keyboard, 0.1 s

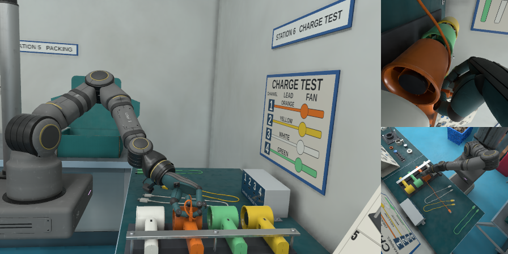R 20 294 626, 20 65 -74, 98 -14 13, 0, tips 13 28 91, 16 45 92, 6 37 53. Base. Camera 356, 1 14 99, 100 -5 0

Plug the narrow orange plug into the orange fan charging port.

> z4 thumb 0 -1 0 index 0 2 0
